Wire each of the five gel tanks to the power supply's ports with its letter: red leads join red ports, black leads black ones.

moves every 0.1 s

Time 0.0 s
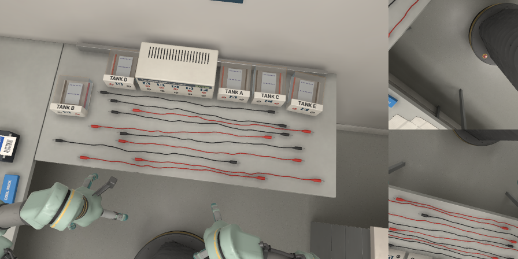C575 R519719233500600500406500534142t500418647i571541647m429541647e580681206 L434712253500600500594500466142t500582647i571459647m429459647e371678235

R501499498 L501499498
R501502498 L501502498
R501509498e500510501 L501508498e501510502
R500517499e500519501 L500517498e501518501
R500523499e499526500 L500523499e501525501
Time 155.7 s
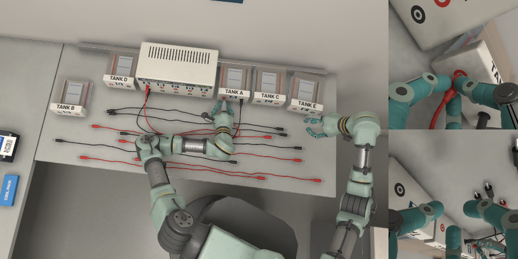C575 R617789335457586526418474449025t500480647i518511647m482510646e638761253 L530799359505543590503410543008t500510645i511495646m487493646e457776305

Lt500502500i501499500m499500500
L500498498t500503500i502499500m498499500
L500498494501502500500t500503500
L499497489501504500500t500502501i500499500m500499500
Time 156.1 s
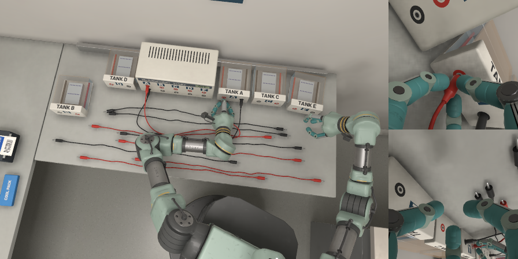C575 R617789335457586526418474449025t500480647i518511647m482510646e638761253 L530799359505543590503410543013t500513645i513493646m485492646e457776305

L499497486502506500500t500494498i491504496m509504496
L498498485502506500500t500486494i482510490m518510490
L499498488502505499500t500479487i474515480m527515480
Lt500484491i479512484m522512485
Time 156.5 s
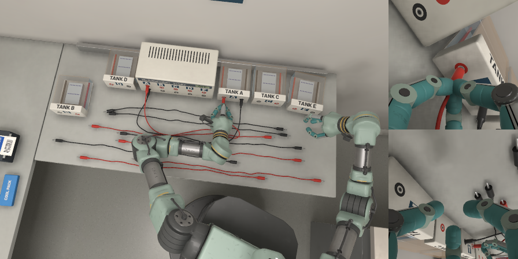C575 R617789335457586526418474449025t500480647i518511647m482510646e638761253 L529798356511541591505409541000t500506643i505497643m494497642e453775304

L500498496t500488493i482510487m516509489
L500498497t500492496i487507492m511506493
L500498499t500502501i499501500m500500501
L501498502
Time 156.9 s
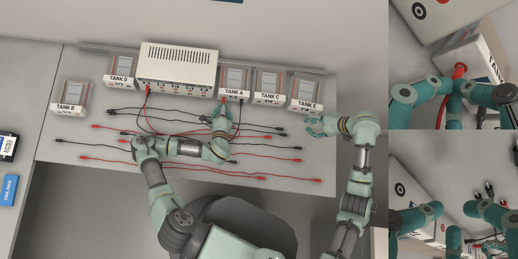C575 R617789335457586526418474449025t500480647i518511647m482510646e638761253 L530798356512541591505409540000t500508644i507496645m492497644e453774304

L500497505t500501501m501500500
L500497509t500498500i496502498m503501499e502492507
L500496511t500498500m503501499
L500497512
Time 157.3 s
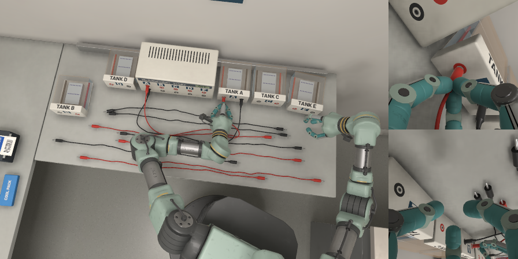C575 R617788335457586526418475449025t500480647i518511647m482510646e638761253 L530798357512541590505409541001t500508645i508495645m492496644e452773305

L500497511i495503498m504502499
L499497510
hold
L500497506t500498499i494505497m506504497
Li493505496m507504496
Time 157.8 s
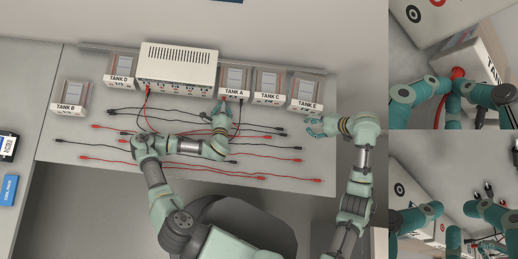C575 R617788335457586526418474449025t500480647i518511647m482510646e638761253 L530798358512542590505409541002t500507645i507494645m491494645e452772306

Lt500497499i492506496m508505496
Lt500496498i491507495m509506495
Lt500495497i490507494m510506494
L500497505
L500498501t500500499i494505496m506504496
L500498496500500500500t500509502i503499500m498499500
L499497492t500514502i510496501m492496501
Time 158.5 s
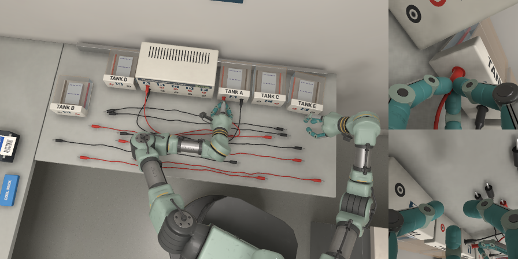C575 R617789335457586526418474449025t500480647i518511647m482510646e638761254 L530798358512542590505409541003t500508644i508494645m491494645e453772306

L499494488t500513503i511495502m491495502
L498484486t500507501
L498473486
L499473490m499499500
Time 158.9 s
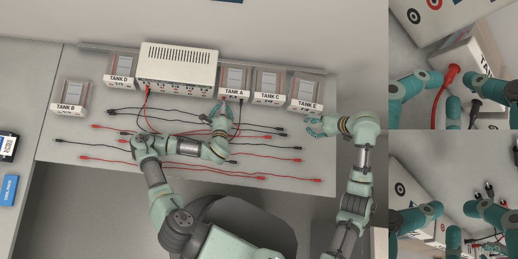C575 R617788335457586526418475449025t500480647i518511647m482510646e638761253 L529794355512542590506409542025t500520647i518490647m482490647e452773306

hold
hold
hold
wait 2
Le502493505
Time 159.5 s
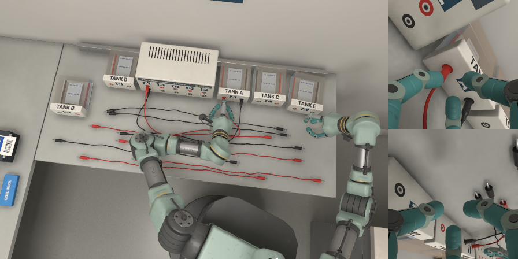C575 R617789335457586526418474449025t500480647i518511647m482510646e638761253 L529791354512542590506409542025t500521646i518489647m482489647e452772306

Le502483510
Le503473516
Le504467519
L500498499e505466519
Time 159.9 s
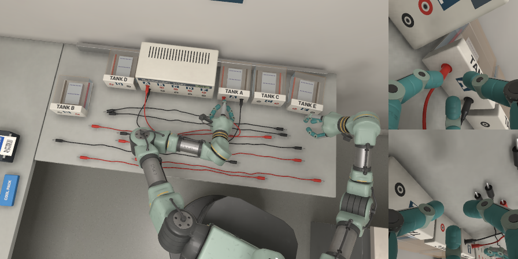C575 R617788335457586526418475449025t500480647i518511647m482510646e638761253 L529791354512542590505409541026t500521646i518489647m482489647e453766309

Le506465519
Le508465518
Le510464518
Le511464517
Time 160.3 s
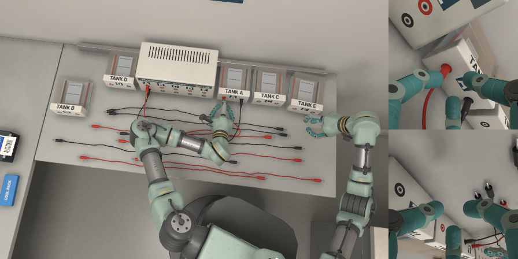C575 R617789335457586526418474449025t500480647i518511647m482510646e638761253 L529791354512542590506409541026t500521646i518489647m482489647e454756315

Le513464516
Le515463515
Le517463514
Le518461514
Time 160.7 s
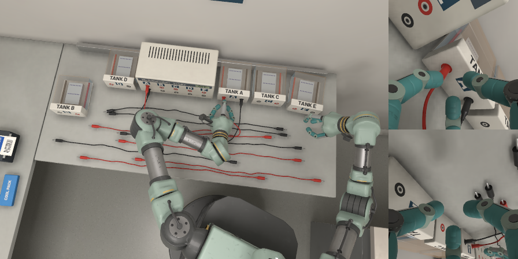C575 R617788335457586526418475449025t500480647i518511647m482510646e638761253 L530791354512542590505409541026t500521646i518489647m482489647e458745319

Le521461513
Le523461512
L499498499e522467509
Le517476506
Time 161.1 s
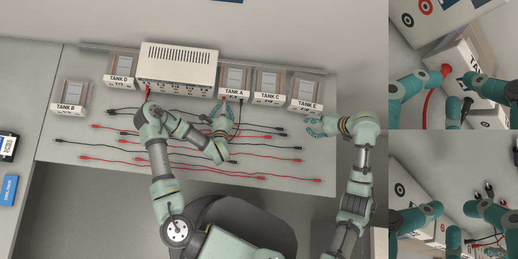C575 R617789335457586526418474449025t500480647i518511647m482510646e638761253 L529791354512542590505409541026t500521646i518489647m482489647e464734323

hold
hold
hold
hold
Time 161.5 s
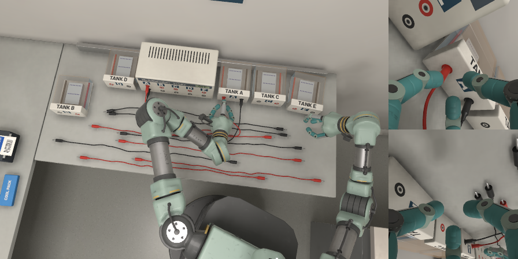C575 R617789335457586526418474449025t500480647i518511647m482510646e638761253 L529791354512542590505409541026t500521646i518489647m482489647e466731324

L501498498499499500500
R499499498 L504496497496494497500
R498499498 L508494497492489493500
R497499498501501500500 L511492496488484489500
